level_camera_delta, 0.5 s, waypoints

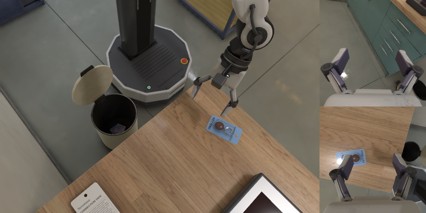R 168 589 280, -26 88 -40, -83 0 56, 82. L 638 632 749, 13 32 -94, -93 -28 -22, 96. Camera 1593, 6 91 41, 100 -6 0

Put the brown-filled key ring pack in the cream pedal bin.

R559536462504490498500 L500499500500500500500
